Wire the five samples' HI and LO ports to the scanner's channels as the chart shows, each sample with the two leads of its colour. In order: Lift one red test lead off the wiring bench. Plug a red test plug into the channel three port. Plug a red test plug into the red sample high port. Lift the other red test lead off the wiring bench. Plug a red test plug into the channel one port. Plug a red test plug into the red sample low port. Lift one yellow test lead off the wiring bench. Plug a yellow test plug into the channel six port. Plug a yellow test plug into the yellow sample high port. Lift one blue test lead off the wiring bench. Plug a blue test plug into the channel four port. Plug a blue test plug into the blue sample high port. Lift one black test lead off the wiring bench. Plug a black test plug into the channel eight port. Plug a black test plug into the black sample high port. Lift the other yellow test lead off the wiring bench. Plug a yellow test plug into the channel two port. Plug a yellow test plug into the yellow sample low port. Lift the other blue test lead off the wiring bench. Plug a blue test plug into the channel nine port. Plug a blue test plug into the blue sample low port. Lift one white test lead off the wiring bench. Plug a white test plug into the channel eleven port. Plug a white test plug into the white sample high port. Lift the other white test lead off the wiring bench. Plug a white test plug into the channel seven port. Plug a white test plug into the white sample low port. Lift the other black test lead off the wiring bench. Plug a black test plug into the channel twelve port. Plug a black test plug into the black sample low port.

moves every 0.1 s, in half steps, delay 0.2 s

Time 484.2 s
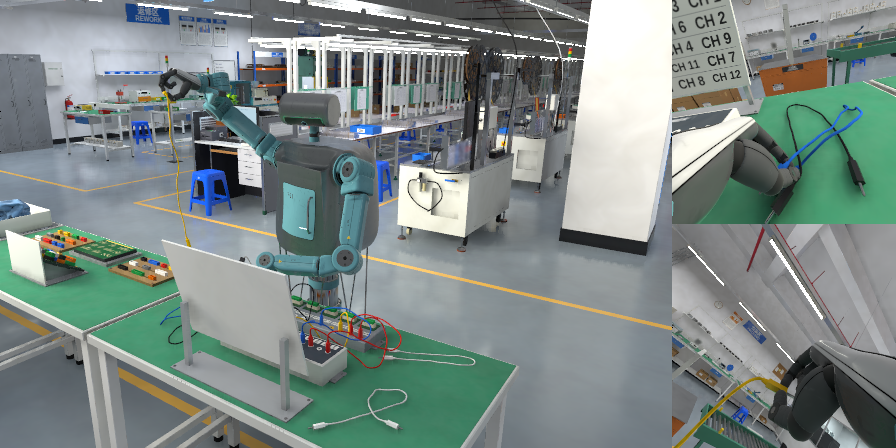C517 R355529690437557447456418463001t518534606i519555608m507545563e378546792 L404710660452586514527500596000t519462623i517447624m507456567e505661664

hold
hold
hold
hold
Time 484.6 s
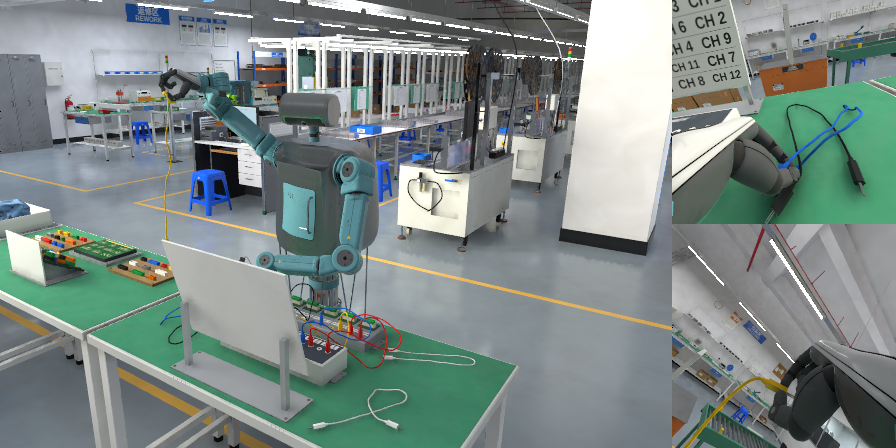C517 R355529690437557447456418463001t518534606i519555608m507545563e378546792 L404710660452586514527500596000t519462623i517447624m507456567e505661664

hold
hold
hold
hold
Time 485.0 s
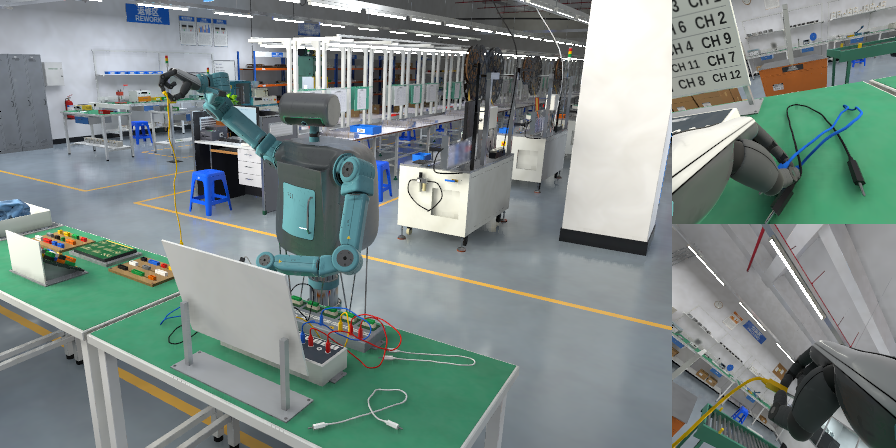C517 R355529690437557447456418463001t518534606i519555608m507545563e378546792 L404710660452586514527500596000t519462623i517447624m507456567e505661664

hold
hold
hold
hold
